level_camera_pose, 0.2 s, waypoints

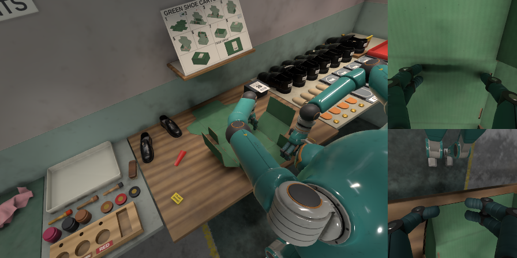R 349 779 544, -20 95 -22, -84 -28 -46, 38, tips 0 -28 129, 12 27 131, -12 27 131. L 189 805 752, 0 100 0, 87 0 49, 103, tips 0 59 146, 12 -60 147, -12 -61 147. Base. Camera 824, -10 70 71, 99 14 0
R587695386480595478416472454038t500500500i500500500m500500500 L547701438500600500587500549103t500500500i500500500m500500500 B500500500

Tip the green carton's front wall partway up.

R585692389480595478415472455039 L547704438501600499587500549113t500507498i500496500m500497499
